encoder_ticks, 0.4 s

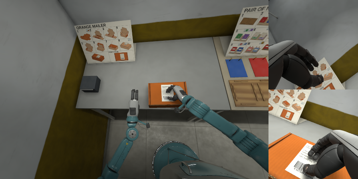R joints 42 0 -54 95 4 -67 65, 510 123 911, 12 48 -87, 98 6 17, 23, tips 16 29 124, 21 66 126, 4 67 125. L joints -13 44 -7 124 -70 -29 104, 491 318 976, 89 0 -46, -46 0 -89, 22, tips 15 -28 124, 21 -66 125, 4 -66 125. Torso joints 305. Base. Camera 246 217 1648, 37 16 -91, 5 -99 -15
2521,2047,1435,3133,2091,1287,2790,23,16,29,124,21,66,126,4,67,125,1900,2551,1965,3462,1257,1719,3235,22,15,-28,124,21,-66,125,4,-66,125,305,0,0,2048

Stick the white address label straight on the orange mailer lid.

2545,2090,1472,3231,2153,1199,2768,24,14,27,125,21,66,126,4,66,126,1900,2550,1964,3462,1256,1718,3234,22,15,-28,125,21,-66,125,4,-66,125,306,0,0,2048
